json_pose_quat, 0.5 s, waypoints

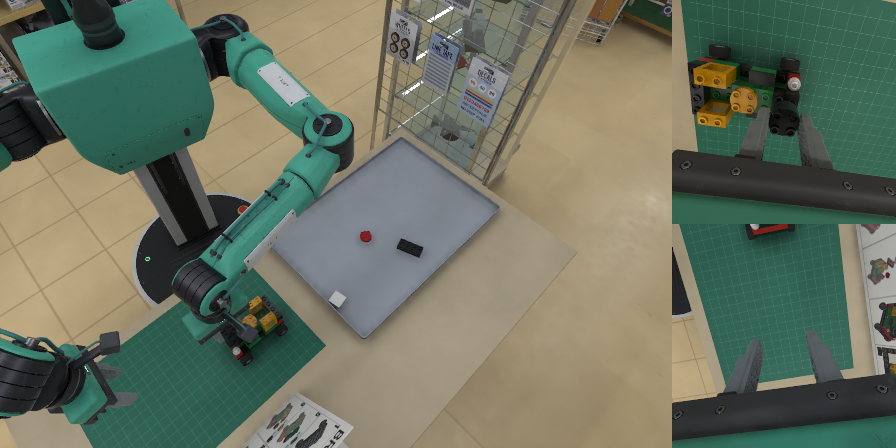R 643 -263 213, -3 26 -97, 99 14 1, 46. L 614 -72 114, 0 0 -100, 14 -99 0, 30. Base. Camera 977 -63 963, -45 32 -84, 56 83 1
{"right": {"position": [0.643, -0.263, 0.213], "rotation": [0.095, -0.648, -0.750, -0.089], "gripper": 0.046}, "left": {"position": [0.614, -0.072, 0.114], "rotation": [0.000, -0.998, -0.069, 0.000], "gripper": 0.030}, "base": [0.000, 0.000, 0.000]}

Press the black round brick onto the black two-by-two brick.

{"right": {"rotation": [0.095, -0.648, -0.751, -0.088]}, "left": {"position": [0.613, -0.072, 0.097], "gripper": 0.000}}
